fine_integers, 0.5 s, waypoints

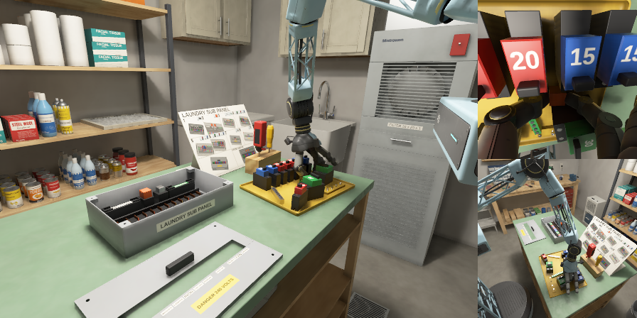R 514 -404 33, -22 -6 -97, -40 -91 14, 22, tips 0 -24 175, 30 124 157, 0 21 177, -30 124 158. Camera 252 626 424, 47 -82 -31, -86 -50 1
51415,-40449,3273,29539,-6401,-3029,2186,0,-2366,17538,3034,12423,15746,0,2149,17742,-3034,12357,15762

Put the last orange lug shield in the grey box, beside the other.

51429,-40459,4471,29539,-6399,-3029,477,0,888,15906,3034,10923,16949,0,-2626,14989,-3034,10807,16853
